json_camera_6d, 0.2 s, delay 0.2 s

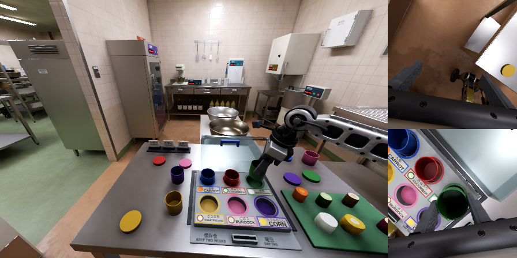R 235 134 464, -23 79 57, 55 -38 75, 52. L -445 124 226, -5 82 56, 95 -14 29, 110. Base. Camera 431, 0 -89 -45
{"right": {"position": [0.235, 0.134, 0.464], "rotation": [-0.803, -0.488, 0.344, 0.549, -0.378, 0.745], "gripper": 0.052}, "left": {"position": [-0.445, 0.124, 0.226], "rotation": [-0.322, -0.548, 0.772, 0.945, -0.140, 0.294], "gripper": 0.110}, "base": [0.000, 0.000, 0.000]}

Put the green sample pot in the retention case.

{"right": {"position": [0.236, 0.164, 0.479], "rotation": [-0.803, -0.487, 0.344, 0.549, -0.378, 0.746], "gripper": 0.048}, "left": {"position": [-0.445, 0.124, 0.226], "rotation": [-0.322, -0.548, 0.772, 0.945, -0.140, 0.294], "gripper": 0.110}, "base": [0.000, 0.000, 0.000]}
